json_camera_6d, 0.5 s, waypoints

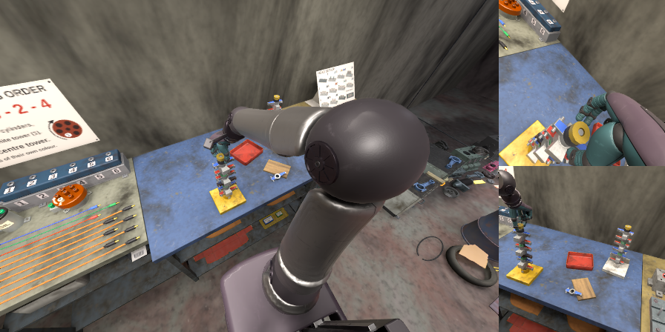R -109 -35 683, 0 67 74, -70 -52 48, 42, tips 15 18 124, 23 75 125, 6 75 125, -10 40 66, -21 39 60. Base. Head -19 48. Camera 1637, 0 -67 -75
{"arm": {"position": [-0.109, -0.035, 0.683], "rotation": [-0.711, 0.522, -0.471, -0.703, -0.524, 0.480], "gripper": 0.042, "thumb": [0.015, 0.018, 0.124], "index": [0.023, 0.075, 0.125], "middle": [0.006, 0.075, 0.125], "ring": [-0.010, 0.040, 0.066], "little": [-0.021, 0.039, 0.060]}, "base": [0.000, 0.000, 0.000], "head": [-0.340, 0.843]}

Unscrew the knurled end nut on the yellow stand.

{"arm": {"position": [-0.110, -0.036, 0.682], "rotation": [-0.989, 0.114, -0.096, -0.149, -0.736, 0.660], "gripper": 0.041, "thumb": [0.015, 0.018, 0.124], "index": [0.023, 0.075, 0.125], "middle": [0.006, 0.075, 0.125], "ring": [-0.010, 0.041, 0.066], "little": [-0.021, 0.039, 0.060]}, "base": [0.000, 0.000, 0.000], "head": [-0.338, 0.843]}
